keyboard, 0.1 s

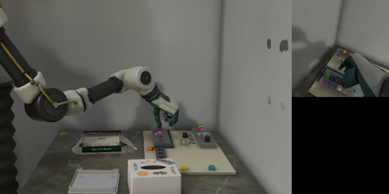R 73 352 1299, -4 93 38, 99 0 10, 12, tips 15 27 125, 15 66 126, 6 43 74, -10 40 66, -21 39 59. Camera 411, 0 19 98, 100 -1 0

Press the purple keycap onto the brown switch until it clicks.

> r5 s1 z2 thumb -1 -2 0 index 0 1 0
